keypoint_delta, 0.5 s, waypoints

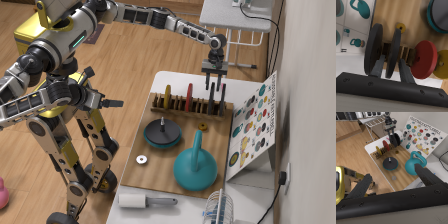R -200 1018 1134, 56 60 57, 78 -13 -62, 110. L 202 1318 1539, -6 95 -32, -98 0 19, 36. Base. Camera 2204, 0 69 72, 100 0 0

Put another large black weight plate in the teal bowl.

R499500500 L498507498537499494468499508 B500500500
